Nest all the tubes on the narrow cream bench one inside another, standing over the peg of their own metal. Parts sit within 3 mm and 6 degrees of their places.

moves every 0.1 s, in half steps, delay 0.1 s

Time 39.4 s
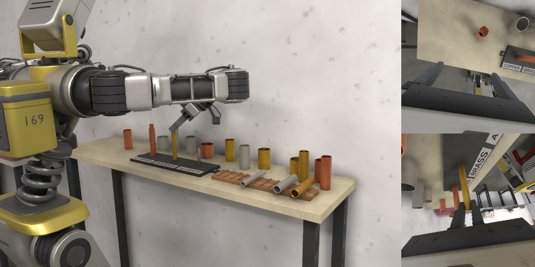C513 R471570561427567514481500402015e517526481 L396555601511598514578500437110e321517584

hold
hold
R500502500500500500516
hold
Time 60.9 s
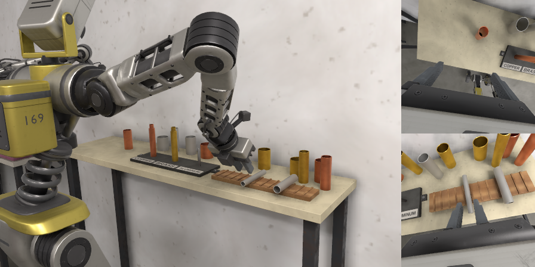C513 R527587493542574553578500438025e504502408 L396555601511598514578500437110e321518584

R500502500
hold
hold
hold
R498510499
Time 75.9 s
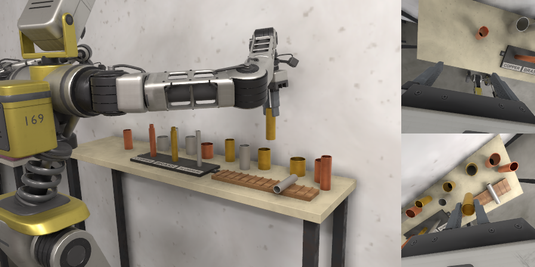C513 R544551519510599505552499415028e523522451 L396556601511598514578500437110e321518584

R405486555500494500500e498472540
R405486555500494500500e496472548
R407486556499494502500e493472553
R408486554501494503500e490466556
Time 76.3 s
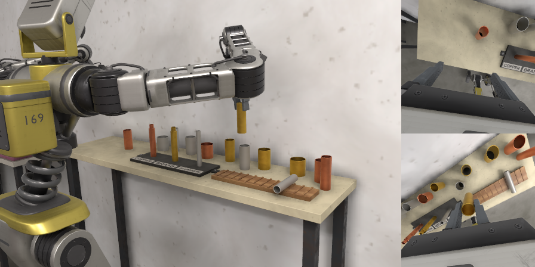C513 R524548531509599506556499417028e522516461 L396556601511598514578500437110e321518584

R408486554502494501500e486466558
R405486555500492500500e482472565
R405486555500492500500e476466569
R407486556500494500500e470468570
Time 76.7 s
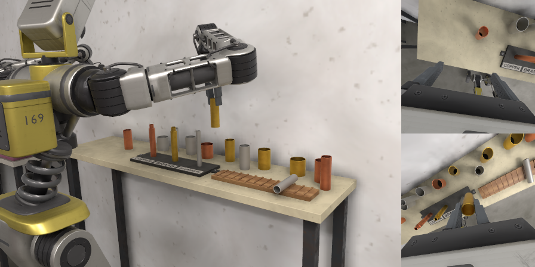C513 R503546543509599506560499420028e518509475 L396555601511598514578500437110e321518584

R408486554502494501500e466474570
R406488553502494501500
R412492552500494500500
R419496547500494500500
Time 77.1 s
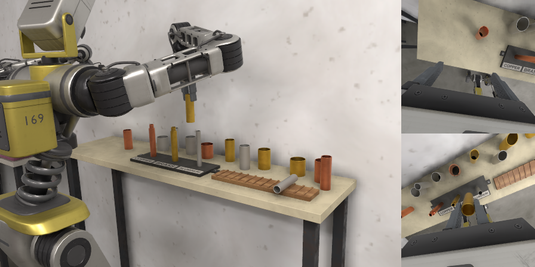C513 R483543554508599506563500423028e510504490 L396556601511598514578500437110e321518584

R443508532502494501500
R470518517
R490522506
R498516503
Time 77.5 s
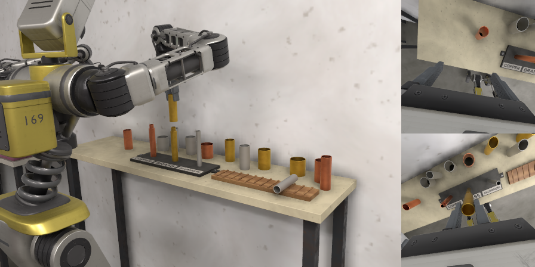C513 R473545561508599507566500425028e506505497 L396556601511598514578500437110e321518584

R500508500
hold
hold
hold
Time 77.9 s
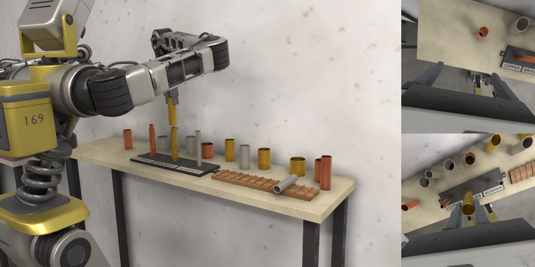C513 R473547561508599507566500425028e506506497 L396556601511598514578500437110e321518584

hold
R501508498
R502518497
R501526498
R500526500
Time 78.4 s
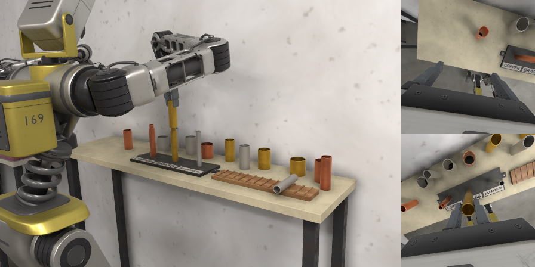C513 R473550560508599507566500425028e507507496 L396556601511598514578500437110e321518584

R498528499
R500528500
R500532500
R500540500
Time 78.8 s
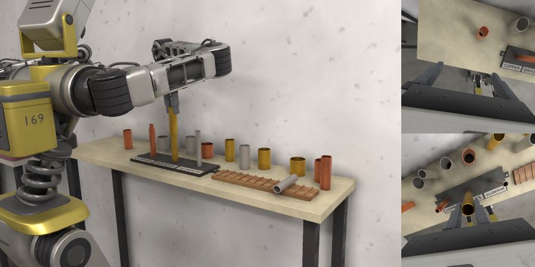C513 R473556560508599507566500425028e508510496 L396556601511598514578500437110e321518584

R500550500
R500558500
R500562500
R500562500
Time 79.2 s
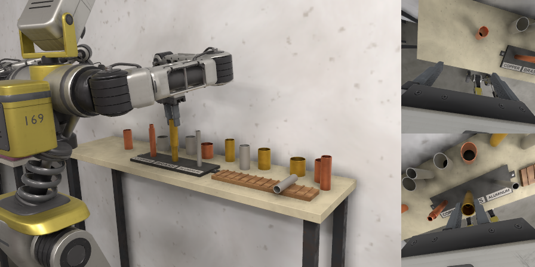C513 R473568560508599507566500425028e509515496 L396556601511598514578500437110e321518584

R500554500
R500544500
R500528500
R500516500
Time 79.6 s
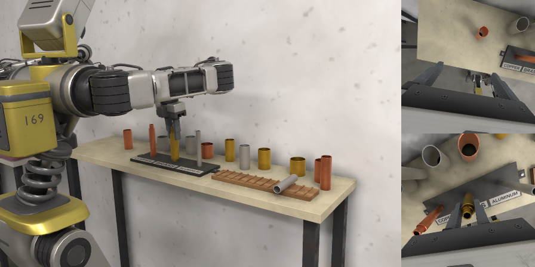C513 R473579560508599507566500425028e509522497 L396556601511598514578500437110e321518584

R500506500
hold
hold
R500500500500500500516
hold
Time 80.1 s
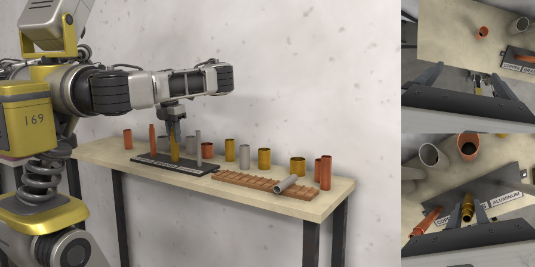C513 R473580560508599507566500425040e509522497 L396556601511598514578500437110e321518584

hold
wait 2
R500496500
R500486500
R500474500501500498500
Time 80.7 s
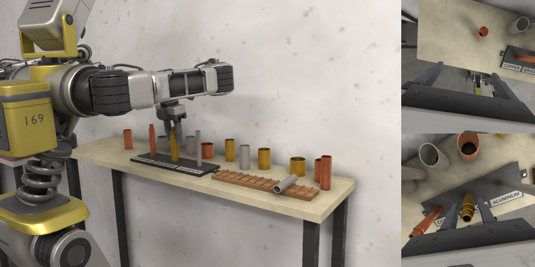C513 R473579560508599507566500425044e509522497 L396556601511598514578500437110e321518584

R506452494505498496500
R514424487507496492500
R530416471510496490497
R548426451514496487500e533456432
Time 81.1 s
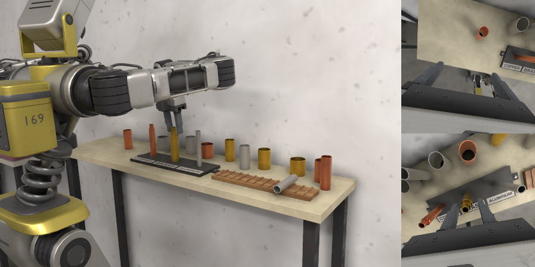C513 R475567558512599511567501426044e511514492 L396556601511598514578500437110e321518584

R565448433514494487500
R572472423512494486500
R574492420511496488497
R575504418510496490500
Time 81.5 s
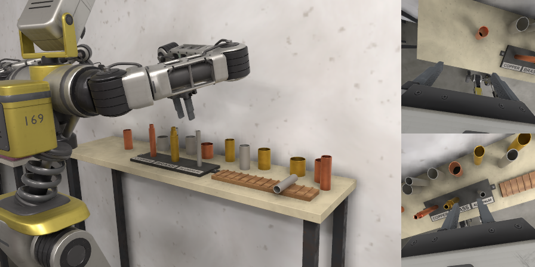C513 R489557544521595522570501429038e520511470 L396556601511598514578500437110e321518584

R575514418510496490500
R574522420510496490500
R572524419508498490500
R572524419508498490500
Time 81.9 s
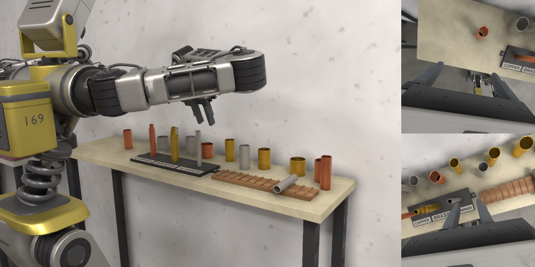C513 R503560528526592530572502431038e523516448 L396556601511598514578500437110e321518584

R572524419509496491497
R574526420509496491500
R574524420510498490500
R572524419510498490500
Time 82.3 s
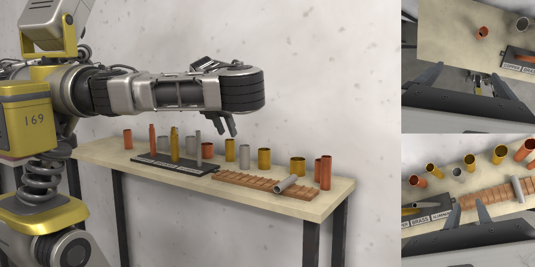C513 R521566509532587538574502433035e512523414 L396556601511598514578500437110e321518584

R572526419509498491500
R572528419508496490500e424512419 Le502500501
R571534421509496489496e428512432 Le497494498
R569542426510496490500e437508449
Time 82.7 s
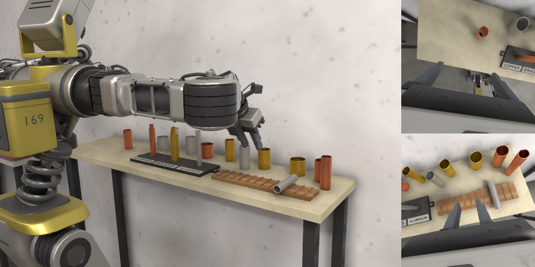C513 R534571493536582544576501435035e500525399 L396556601511598514578500437110e321518584

R558550436510496490500
R541558454509498491500
R524550474507498492500
R509532491
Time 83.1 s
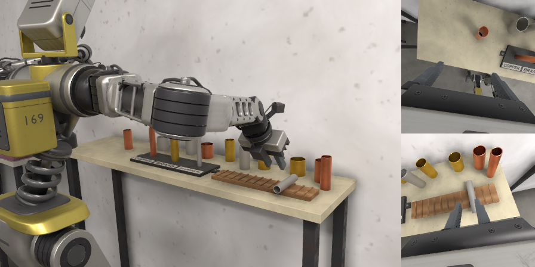C513 R547583479541575551578500437031e489525390 L396556601511598514578500437110e321517583

R501516498
hold
hold
hold
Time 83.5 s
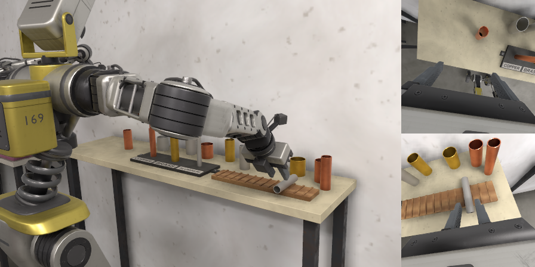C513 R548586478542574552578500437031e489525390 L396556601511598514578500437110e321517584

hold
hold
R500512500
R500524500
R500538500
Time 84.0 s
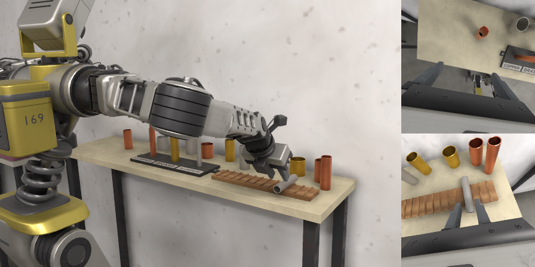C513 R548589478542574552578500437031e490525391 L396556601511598514578500437110e321517583

R500544500e510510508
R500536500
R500522500
R498510499
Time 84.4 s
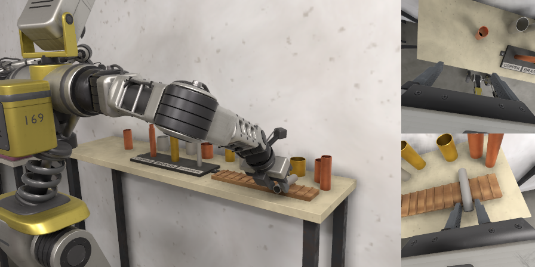C513 R548596479542574552578500437031e492527392 L396556601511598514578500437110e321517583

hold
hold
R500500500500500500469
hold
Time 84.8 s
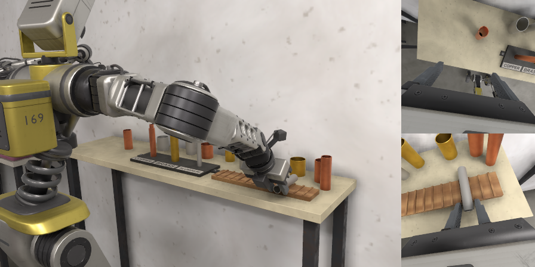C513 R547596479542574552578500437021e492527392 L396556601511598514578500437110e321517584

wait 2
R500498500
R500488500
R500474500
R500454500
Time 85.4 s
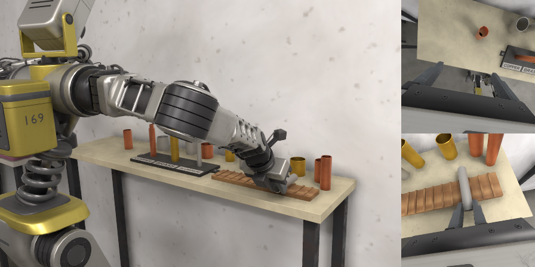C513 R547595479542574552578500437021e491526392 L396556601511598514578500437110e321517584

R500440500
R500448500
R500466500
R502482501
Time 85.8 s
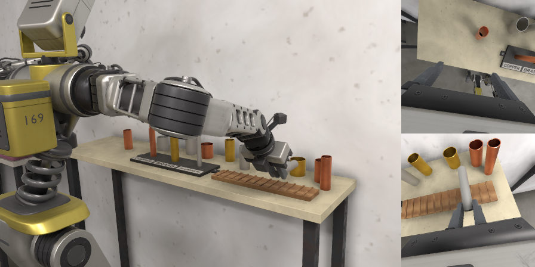C513 R547584478542575552578500437021e488525390 L396556601511598514578500437110e321517584

R500494500
hold
hold
R497496505500502504500 L509502500
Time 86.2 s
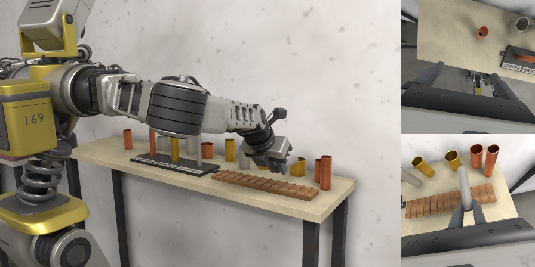C513 R547583478542575552578500437021e488525390 L396556601511598514578500437110e321517584

R490492513497506510500 L521504500500500500493
R481484526493510517500e524510515 L540508502
R471478536492512523500e539504529 L559510501501500498492
R465474542489514528500e549496536 L572512501504500497500
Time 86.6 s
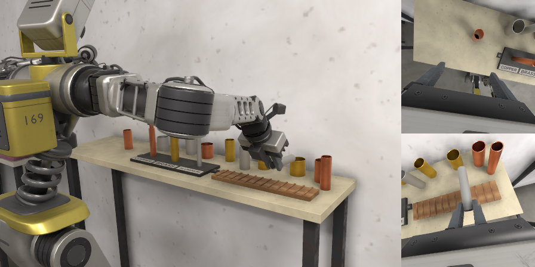C513 R543579483536581546573506432021e493525393 L405557601511598514578500437095e328516587

R462472543488516530500e553498545 L581514502504500497493
R462470543490516531500 L586514502504500497500
R461470545490516531500 L586514502504500497493
R461470545488516530500 L586514502505500496500
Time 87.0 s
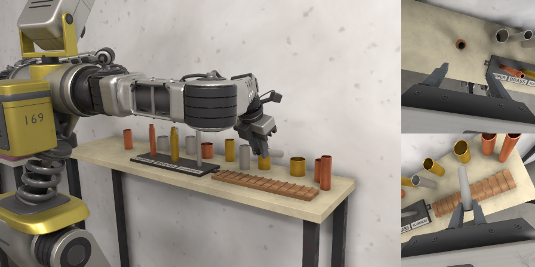C513 R535573493521591536562516423021e505524404 L423560601513598517578500438081e344515593

R461470545488516530500 L586516502505500496492
R461470545490518531500 L584514501
R461468545490518531500 L584514501502500497493
R460468544490516531500 L585514504504500497500
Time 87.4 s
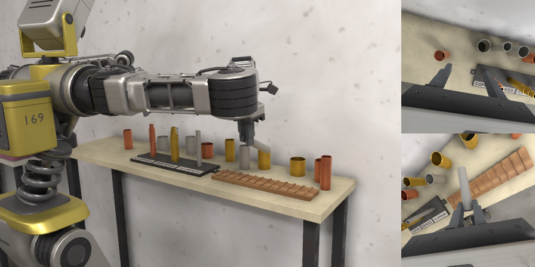C513 R527566503503597526547521414021e514522418 L441563602515597519578500438066e361516595

R459468546488516530500 L586514502504502497493
R460466547488516530500 L584514501505502496500
R460466547490516531500 L581516502503500495493
R461466545490516531500 L579520503502500497500
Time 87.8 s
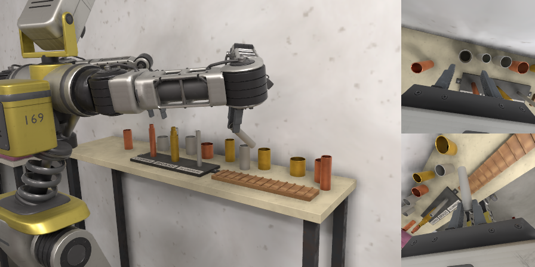C513 R518559513484597518531522408021e520519432 L459567602517596521578500437052e378517593

R461466545490516531500 L570522502504500497497
R460466547490516531500e509482558 L550522500
R458466547488518530500 L527520501
R459464546489518528500 L511516501501500498500
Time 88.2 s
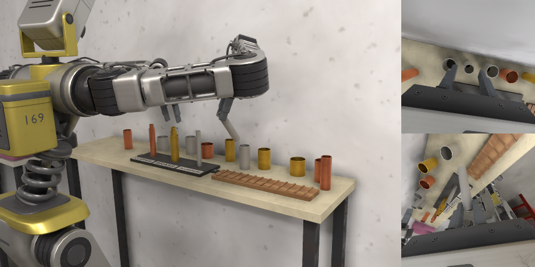C513 R509552523464592513514519403021e522516445 L470571602518596522578500437049e389520590

R460466547491516529500 L503510499
R462466548490516531500 L500504500
R462466548490516531500
R461468545490516531500
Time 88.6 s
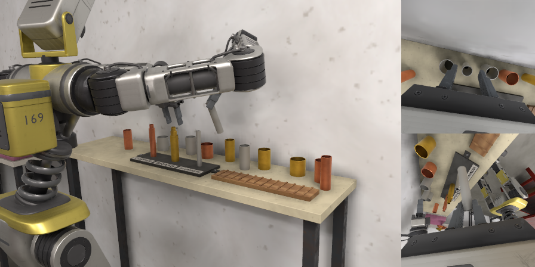C513 R501544533445583512498513401021e523514456 L471573602518596523578500437049e389520590

R462470543488518530500
R466476541489516528500
R472484535492514527500
R482498524493512521500e498504512
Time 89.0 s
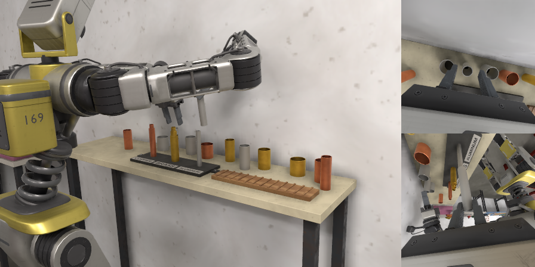C513 R494539541430570513485503401021e522516465 L471573602518596523578500437049e389520590

R491510511496508511500
R496514503
R500514500499500502500
R500510500
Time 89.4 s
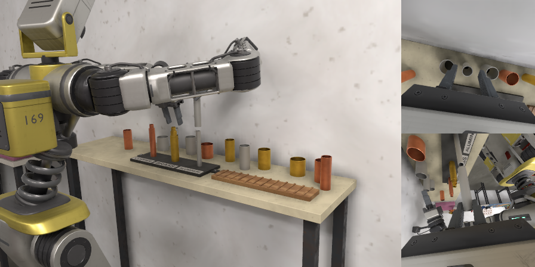C513 R492541543427566514481500402021e522516465 L471573602518596523578500437049e389520590

R500504500500500500500
R500500500
hold
hold
R500508500 L500512500
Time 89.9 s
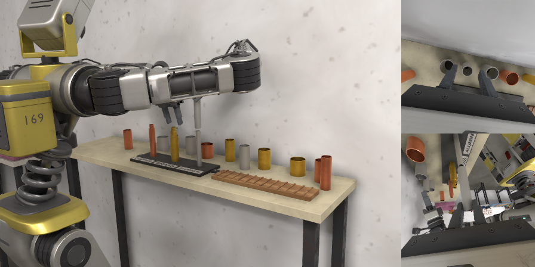C513 R492542543427566514481500402021e522517465 L471573602518596523578500437049e389520590

R498518499501500498500 L500524500
R498526499 L500538500
R500530500 L501542498
R500538500 L500534500
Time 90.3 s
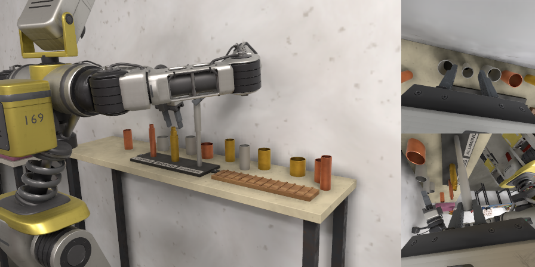C513 R492546543427567514481501402021e522519464 L471579602518596523578500437049e389524590

R500544500 L500520500500500500460
R500554500 L500508500500500500460
R500564500 L500502500500500500460
R500570500 L500502500500500500490
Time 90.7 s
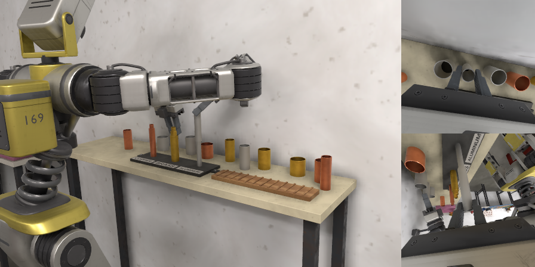C513 R492557543427567514481500402021e522524464 L471582602518596523578500437027e389525590

R501570498 L500502500500500500490
R503562499e499522502 L500502500500500500490
R502554501e498514499 L500500500
R499536502 L500490500
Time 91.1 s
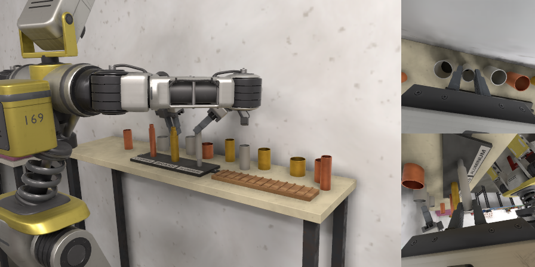C513 R492571543427567514481500402021e522529464 L471582602518596523578500437027e389525590

R500522500 L500474500
L500452500
L500438500
L500448500
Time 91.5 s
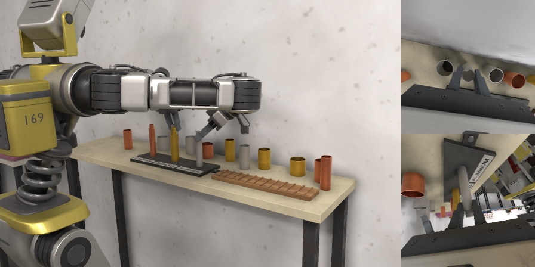C513 R492575543427567514481501402021e522530464 L471577602518596523578500437027e389522590

L500464500
L500482500
hold
hold
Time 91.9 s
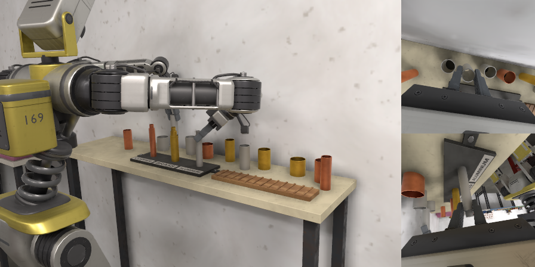C513 R492575543427567514481501402021e522530464 L471569602518596523578500437027e389518590

R500502500500500500516 L502494497
R500500500 L506486490500502500500
R500498500 L513476473500506500500
R500492500 L518470455500508500500
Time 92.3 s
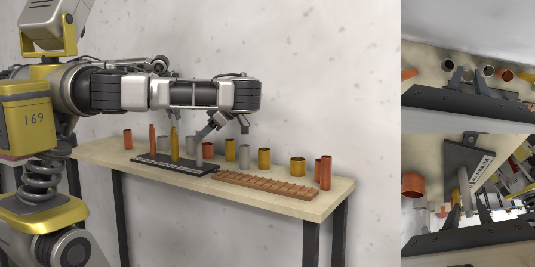C513 R492575543427567514481500402037e522530464 L472566599519596522577500436027e390517589

R500482500501500498500 L524466440500508500500
R504472497501498494500 L529466431500508500500
R521464487502494485500 L531468428500508500500
R541460475502490476503 L530470425500508500500
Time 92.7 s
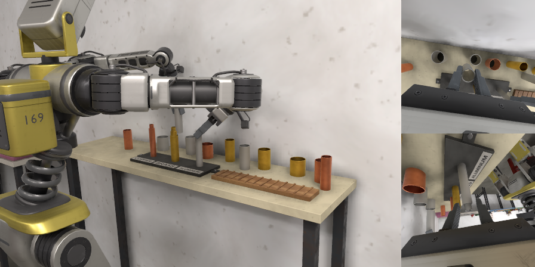C513 R494569542430571513483502401037e522526463 L478559585520596521573500431027e396513586

R563468462501488469500 L530470425500508500500
R580482451501488466500 L532470426500510500500
R590494445501488466500 L531470428500510500500
R594502442501488469500e501480462 L531470428498508499500
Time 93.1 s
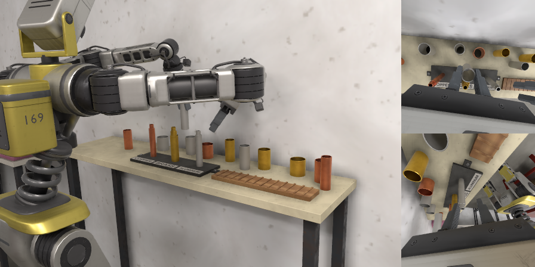C513 R510565532448585509493506400040e523521457 L484552569521596520568500426027e404509579

R594506442501488469500e500480463 L529470427498508499500
R594506442501490469503 L529472427500508500500e537474459
R594506442501490469500 L531472428500508500500e539474455
R596506443501488469500 L530478430500510500500
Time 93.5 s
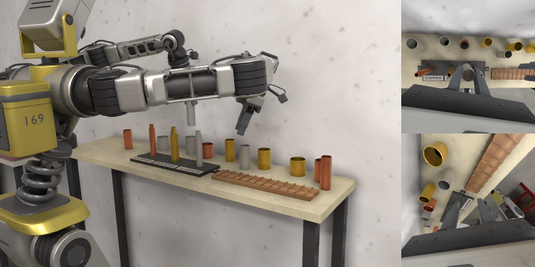C513 R531566519469595507503508400043e523518448 L491546554522596518563500423027e413504571

R595508445500488468500 L523486442500508500500
R596508443500490468503 L519496458500506500500
R596506443501490469500 L511508476
R595504445501488469500 L503518490
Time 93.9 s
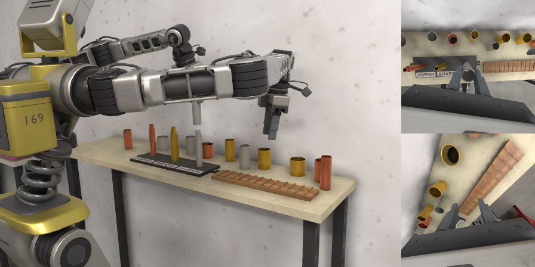C513 R551567507491599505513507401046e522518441 L495545544523596517560500420027e418503564

R595504445501488469500 L501518498500502500500
R595504445501490469500 L499512502
R595508445501490469500
R588510448501488469503
